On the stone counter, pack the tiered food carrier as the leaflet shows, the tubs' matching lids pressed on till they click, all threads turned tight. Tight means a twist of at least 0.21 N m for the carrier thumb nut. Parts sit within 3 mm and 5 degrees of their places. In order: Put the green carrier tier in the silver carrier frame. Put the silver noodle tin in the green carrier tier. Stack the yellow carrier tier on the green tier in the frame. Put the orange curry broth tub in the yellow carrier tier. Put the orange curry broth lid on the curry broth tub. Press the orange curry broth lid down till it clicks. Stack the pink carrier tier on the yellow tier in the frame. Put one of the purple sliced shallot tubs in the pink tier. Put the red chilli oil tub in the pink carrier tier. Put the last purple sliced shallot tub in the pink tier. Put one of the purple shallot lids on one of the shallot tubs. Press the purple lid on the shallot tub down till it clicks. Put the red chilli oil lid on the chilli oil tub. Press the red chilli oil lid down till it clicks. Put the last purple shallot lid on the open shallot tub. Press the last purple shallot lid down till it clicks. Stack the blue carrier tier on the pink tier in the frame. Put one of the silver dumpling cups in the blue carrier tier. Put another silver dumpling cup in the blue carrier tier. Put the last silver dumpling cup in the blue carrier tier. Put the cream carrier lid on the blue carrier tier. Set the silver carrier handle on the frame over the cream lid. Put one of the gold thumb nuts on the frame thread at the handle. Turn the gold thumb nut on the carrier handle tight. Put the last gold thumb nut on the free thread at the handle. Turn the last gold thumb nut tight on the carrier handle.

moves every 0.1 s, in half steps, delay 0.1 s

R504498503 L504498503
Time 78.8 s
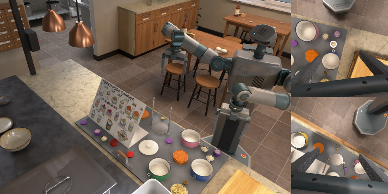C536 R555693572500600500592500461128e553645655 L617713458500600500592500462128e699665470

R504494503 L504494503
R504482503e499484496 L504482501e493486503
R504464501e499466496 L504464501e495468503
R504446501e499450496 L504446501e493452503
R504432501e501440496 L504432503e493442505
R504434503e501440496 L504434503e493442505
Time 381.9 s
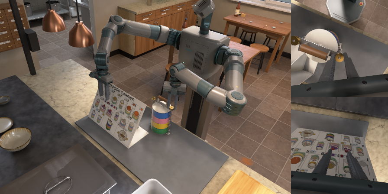C536 R445718538500600500428500569049e460626620 L550719517500600500595500468026e615663462

L502498500500646500500
L502498500500648500500
L502498500500646500500
L502498500500636500500
L504498501500620500500
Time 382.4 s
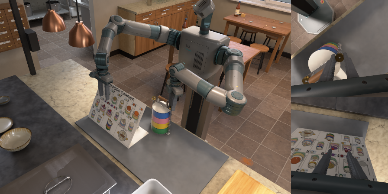C536 R445718538500600500428500569049e460626620 L550719517500600500522500402027e614663462

L504498501500586500490
L504498501500554500490
L502498500500526500490
hold
hold
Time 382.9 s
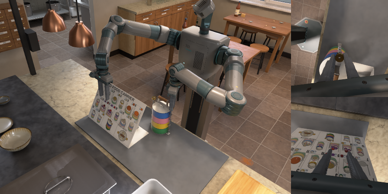C536 R445718538500600500428500569049e460626620 L551719517501600500464500407027e614664463

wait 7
L500498502
hold
hold
L500498502500520502500
L500498500500536502500
L502498500500542502500
L502498500500534500504
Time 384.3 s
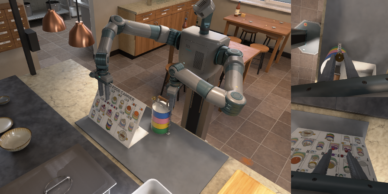C536 R445718538500600500428500569049e460627620 L550719517500600500456500410026e614664463

hold
hold
hold
hold
L502498500500504500500
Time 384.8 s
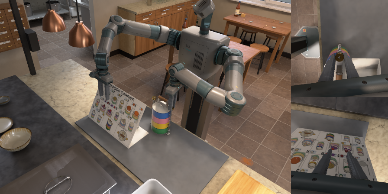C536 R445718538500600500428500569049e460626620 L550719517500600500444500417027e614664463

hold
hold
hold
L504498501500502500510
L504498503500502500507
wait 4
L502498500
hold
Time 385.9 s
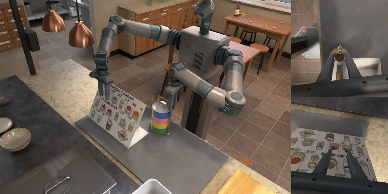C536 R445718538500600500428500569049e460626620 L550719517501600500443500418034e614664463

L502486500e496486501
L502460500
L511438494500488500522
L529426482500468502500
L556432466500450500527
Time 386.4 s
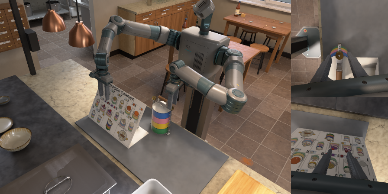C536 R445718538500600500428500569049e460627620 L551713516500600500445500416056e614660462

L585446448500442500500
L601460436500444500514
L603466435500450500500e630482483
L587472444500460500507e613482491
L567476459500470498500
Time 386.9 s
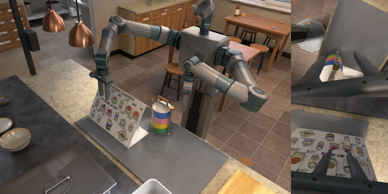C536 R445718538500600500428500569049e460627620 L568703505499600500480500402100e634654458

L542482476498480498500
L522488489
hold
hold
hold
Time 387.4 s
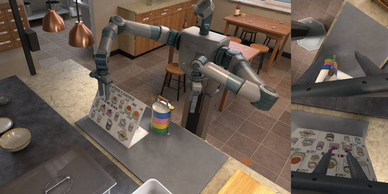C536 R445718538500600500428500569049e460627620 L575700500500600500491500400100e646651458

hold
L502498502
hold
hold
hold
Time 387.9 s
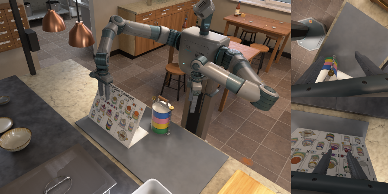C536 R445717538500600500428500569049e460627620 L575700500500600500491500400100e645651458

hold
hold
hold
hold
hold
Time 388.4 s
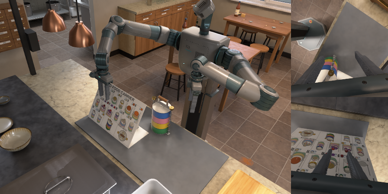C536 R445718538500600500428500569049e460627620 L575700500500600500491500400100e645651458

done
